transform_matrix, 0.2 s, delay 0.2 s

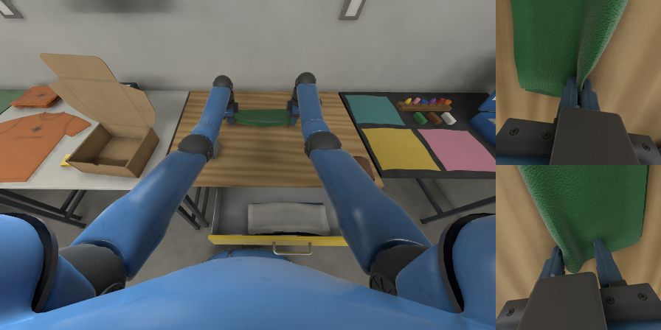R 780 -229 822, 18 0 -98, 98 0 18, 44. L 773 85 817, 20 -6 -98, -98 0 -20, 9. Base. Head 0 56. Camera 101 0 1402, 56 0 -83, 0 -100 0
right matrix: 0.002 0.983 0.182 0.780 1.000 -0.001 -0.003 -0.229 -0.003 0.182 -0.983 0.822; gripper: 0.044
left matrix: -0.015 -0.979 0.203 0.773 -0.998 0.002 -0.064 0.085 0.062 -0.204 -0.977 0.817; gripper: 0.009
base: 0.000 0.000 0.000
head: 0.001 0.977

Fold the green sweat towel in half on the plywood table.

right matrix: 0.001 0.989 0.149 0.768 1.000 -0.001 -0.003 -0.229 -0.003 0.149 -0.989 0.826; gripper: 0.054
left matrix: -0.016 -0.979 0.202 0.773 -0.998 0.003 -0.065 0.084 0.063 -0.202 -0.977 0.816; gripper: 0.005
